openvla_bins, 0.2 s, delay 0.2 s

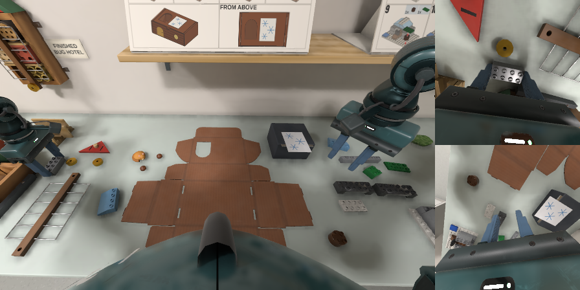R 290 32 386, 1 69 72, -63 -55 54, 35. L -537 62 547, -1 71 71, 9 71 -70, 62. Base. Head 0 46. Camera 455, 0 -70 -72

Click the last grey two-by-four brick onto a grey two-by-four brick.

128 128 128 128 128 128 82 130 117 117 128 129 129 121 128 128 128 128 128
